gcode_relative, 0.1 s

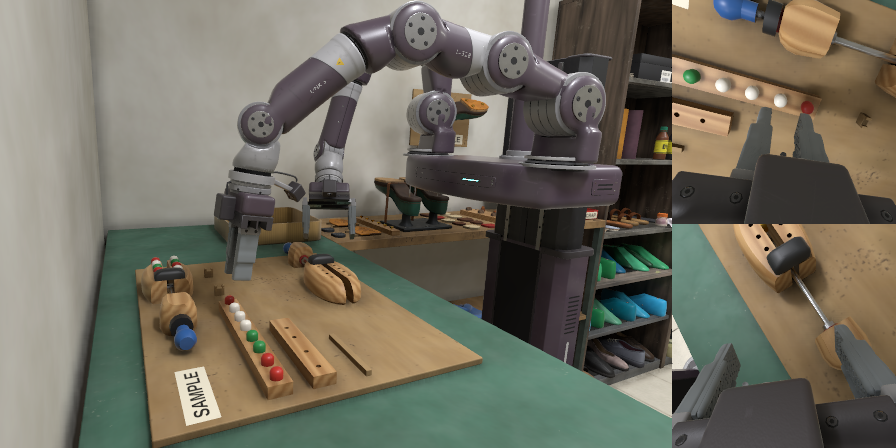R 364 -140 87, 25 59 -77, 92 -39 -1, 94. L 626 86 93, 15 0 -99, 10 -99 2, 25. Base. Camera 778 733 298, -43 -88 -19, -90 44 3

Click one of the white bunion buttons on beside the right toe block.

T1 G91 G1 X-0.1 Y0.3 Z0.1
T2 G91 G1 X1.8 Y0.3 Z-6.3 A0.3 B-0.4 C-1.1 S24.8
